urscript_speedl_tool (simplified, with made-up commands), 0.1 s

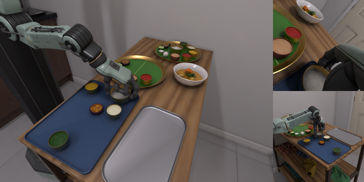R -52 412 462, 0 100 0, 100 0 -7, 78, tips 19 6 149, 31 103 150, 8 103 150, -13 49 76. Base. Camera 456, 2 65 76, 100 -4 0

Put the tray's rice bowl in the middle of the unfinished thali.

speedl(in_tool([0.141, 0.037, -0.099, 0.00, 0.00, 0.00]), a=5)
rq_move(115)
set_thumb([0.009, 0.012, -0.001])
set_index([0.000, 0.000, 0.000])
set_middle([0.000, 0.000, 0.000])
set_ring([0.000, 0.000, -0.015])
set_base([0.000, 0.000, 0.00])
